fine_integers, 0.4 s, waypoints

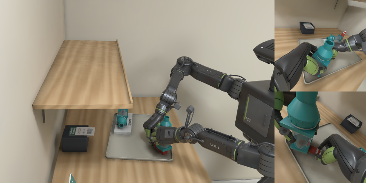R 514 -165 845, -5 27 -96, 98 19 0, 7, tips 16 31 124, 17 62 125, 7 45 63, -10 43 56, -22 42 51. L 497 -100 918, -30 -71 -64, -91 41 -3, 40, tips 15 -18 124, 20 -72 125, 5 -73 124, -12 -70 122, -28 -68 109. Base. Camera 1017 971 1597, -31 -87 -37, -95 32 4
51388,-16478,84452,-18553,-22474,-2576,704,1606,3150,12373,1711,6196,12535,674,4512,6263,-1004,4338,5558,-2193,4207,5058,49729,-10022,91786,12520,-19779,6285,4013,1547,-1751,12436,2025,-7184,12546,452,-7343,12449,-1187,-7006,12166,-2769,-6814,10921,0,0,0

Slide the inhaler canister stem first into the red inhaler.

51407,-16439,84443,-18438,-22330,-2730,1376,1644,2581,12364,1761,6748,12554,676,4518,6261,-1016,4365,5539,-2156,4207,5058,49796,-10163,91773,12801,-19640,6398,4916,1565,-1158,12361,2178,-7731,12567,418,-7885,12479,-1202,-7627,12172,-2769,-7421,10921,-7,-15,2
